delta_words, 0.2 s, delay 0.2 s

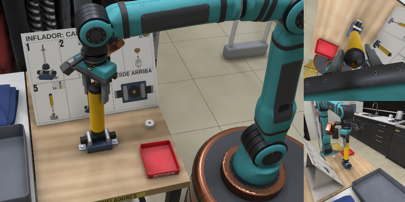R -107 743 806, 0 100 0, -82 0 58, 52. Camera 1742, 4 69 73, 100 -6 0

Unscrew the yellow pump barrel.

R right 0 tipaway 0 close 40
